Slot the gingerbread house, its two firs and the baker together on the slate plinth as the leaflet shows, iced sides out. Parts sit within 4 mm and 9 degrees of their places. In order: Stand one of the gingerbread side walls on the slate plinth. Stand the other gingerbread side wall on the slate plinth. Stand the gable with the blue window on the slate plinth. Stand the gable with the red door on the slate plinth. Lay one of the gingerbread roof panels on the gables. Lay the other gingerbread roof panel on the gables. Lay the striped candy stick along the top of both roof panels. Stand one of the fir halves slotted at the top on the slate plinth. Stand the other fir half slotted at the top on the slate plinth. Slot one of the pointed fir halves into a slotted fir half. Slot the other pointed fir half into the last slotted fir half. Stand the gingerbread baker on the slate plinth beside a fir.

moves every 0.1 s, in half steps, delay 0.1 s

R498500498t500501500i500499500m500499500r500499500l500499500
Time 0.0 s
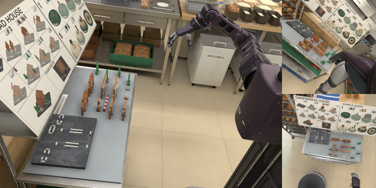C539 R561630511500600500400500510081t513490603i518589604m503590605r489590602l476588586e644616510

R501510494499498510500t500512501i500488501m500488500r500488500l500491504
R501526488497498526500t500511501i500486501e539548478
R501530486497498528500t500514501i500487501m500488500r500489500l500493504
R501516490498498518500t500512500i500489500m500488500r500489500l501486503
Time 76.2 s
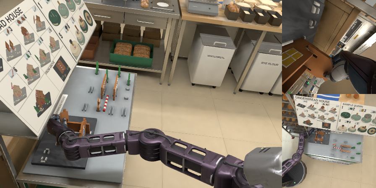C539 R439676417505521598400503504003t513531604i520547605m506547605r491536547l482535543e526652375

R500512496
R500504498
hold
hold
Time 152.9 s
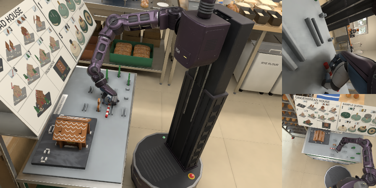C539 R481709479498587450600500496009t514523589i515554590m505536560r492534553l482533548e480624541

Rr500500498l500500498
Rt500502500i500498500m500500497r500500498
Rt500502500i500497500r500500498l500500498
Rt500502500m500500498r500500498l500501498
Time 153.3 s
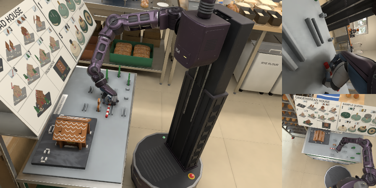C539 R481709479498587450600500496006t514526589i515552590m505536556r492534551l482533546e480624542

Rt500502500i500497500m500501498
Rt500503500r499501499
Rl500501499
Rt501503499i501497499r500501499
R502500498r500501499
R502498498t501503499r500501499
hold
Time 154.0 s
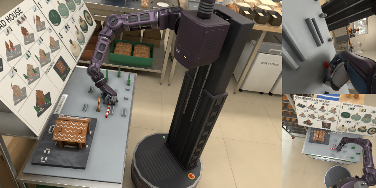C539 R481709479498587450600500496003t515528590i516549590m505537554r492535548l482535544e480624542

Ri500498500
Rt500501500i500499500m500500501r500500501l500500501
Rm500500502
Rr500500502l500499502
Rt500502500i500498500m500499502
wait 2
R502496498
R502492498
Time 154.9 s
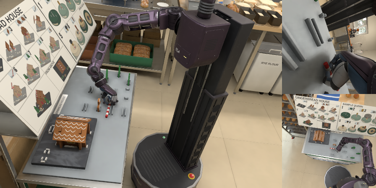C539 R481708479498587450600500496002t515528590i515549591m505536557r492535550l482534546e480624542

R502486498
R502482500
R502478500
R502476500
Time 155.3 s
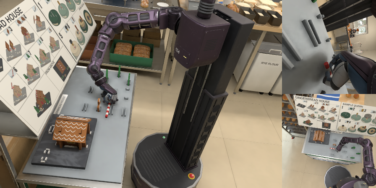C539 R481706479497587450600500495002t515528591i515549591m505536557r492535550l482534546e479622543

R502482498
hold
hold
hold
R509486487490512497500
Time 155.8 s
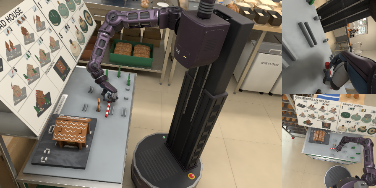C539 R481703479498587450600500496002t515528591i515549591m505536557r492535550l482534546e479620543

R515470471483526494500
R514462459477536493500
R509462453476538495500
R502464444478538498500
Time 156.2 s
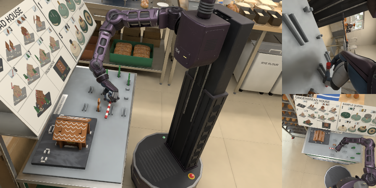C539 R483698473491581442598496479002t515528591i515549591m505536557r492535550l482534546e480621550

R498464439480538500500t500503499i500497499
R493466437480540500500t500504498
R489464434482542500500i500496498m500501499
R487462432484542500500t500504498i501496498r500500499l500501499
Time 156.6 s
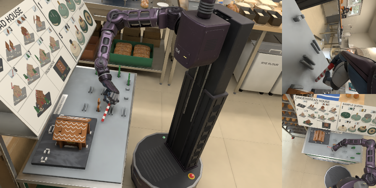C539 R481691461476573436589491455001t515529590i515549591m505536557r492535550l482534546e481623551

R483462430488542503500m500501498
R480460425490544503500r500500498
R478458423494544503500l501500499
R478458423496544502500
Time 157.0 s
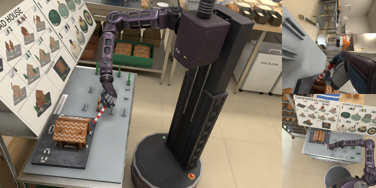C539 R477685450460569439575487436002t514529590i516549591m505538555r492535549l481534545e480623547

R476460423500544500500
R472462423504544498500
R470464424508542497500
R471468431513540493500t500503500i500498500m500500499
